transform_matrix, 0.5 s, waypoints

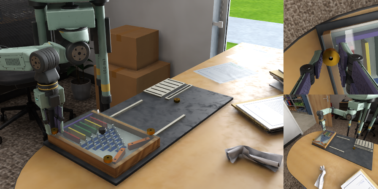R 666 -95 78, 0 0 -100, -43 90 0, 25. Base. Camera 1732 -3 668, -89 18 -42, 21 98 -1
matrix: -0.905 -0.426 -0.003 0.666 -0.426 0.905 -0.004 -0.095 0.004 -0.002 -1.000 0.078; gripper: 0.025
base: 0.000 0.000 0.000

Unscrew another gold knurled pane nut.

matrix: -0.914 -0.406 -0.003 0.667 -0.406 0.914 -0.003 -0.095 0.004 -0.002 -1.000 0.078; gripper: 0.038
